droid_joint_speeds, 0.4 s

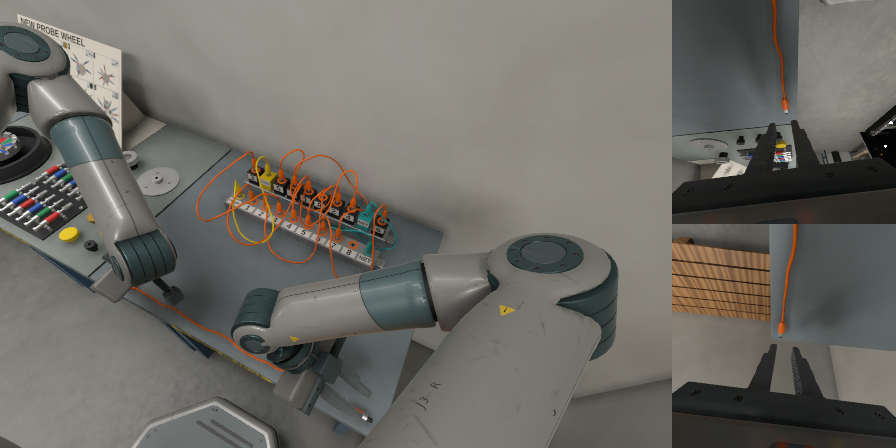R joints 94 26 -128 137 -98 102 27, 368 -298 69, 0 -67 -74, 100 -3 3, 27. L joints 94 20 -127 135 -94 100 29, 369 260 69, 0 67 -74, -100 -3 -3, 27. Torso joints 723. Base. Camera 263 -250 682, 58 20 -79, 42 -90 8

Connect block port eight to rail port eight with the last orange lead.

[-0.07, -0.05, -0.04, -0.05, -0.02, 0.03, 0.01, 0.79, -0.07, -0.05, -0.05, -0.06, -0.02, 0.03, -0.01, 0.79, 0.000, 0.000, 0.000, 0.000]
